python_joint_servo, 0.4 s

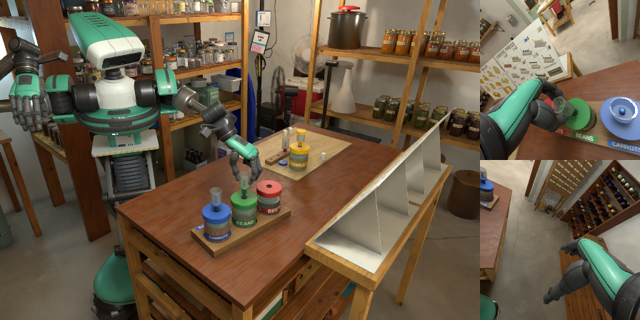R joints 98 64 -47 128 -94 108 -122, 376 -211 357, 0 0 -100, 100 0 0, 96, tips 15 -12 123, 21 106 124, 4 106 125, -13 107 122, -28 104 102. L joints 70 39 -41 79 25 -101 64, 627 361 189, 4 -1 -100, -62 -78 -2, 25, tips 15 -27 124, 24 -69 125, 6 -66 125, -10 -43 56, -22 -42 51. Torso joints 287. Base. Camera 1440 76 686, -85 28 -45, 31 95 0
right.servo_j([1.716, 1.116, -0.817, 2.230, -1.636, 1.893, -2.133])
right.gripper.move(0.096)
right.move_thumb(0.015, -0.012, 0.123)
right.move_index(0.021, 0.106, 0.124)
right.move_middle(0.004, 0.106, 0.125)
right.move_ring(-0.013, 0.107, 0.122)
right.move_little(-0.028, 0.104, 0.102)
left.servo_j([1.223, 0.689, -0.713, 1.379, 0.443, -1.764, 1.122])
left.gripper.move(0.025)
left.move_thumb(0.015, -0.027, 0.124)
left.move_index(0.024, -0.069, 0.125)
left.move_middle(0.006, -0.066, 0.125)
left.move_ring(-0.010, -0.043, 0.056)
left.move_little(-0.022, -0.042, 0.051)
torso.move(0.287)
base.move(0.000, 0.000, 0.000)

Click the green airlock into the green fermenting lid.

left.servo_j([1.212, 0.704, -0.736, 1.388, 0.460, -1.745, 1.145])
left.gripper.move(0.010)
left.move_thumb(0.021, -0.067, 0.105)
left.move_index(0.021, -0.046, 0.117)
left.move_middle(0.005, -0.047, 0.116)
left.move_ring(-0.010, -0.044, 0.056)
left.move_little(-0.021, -0.041, 0.051)
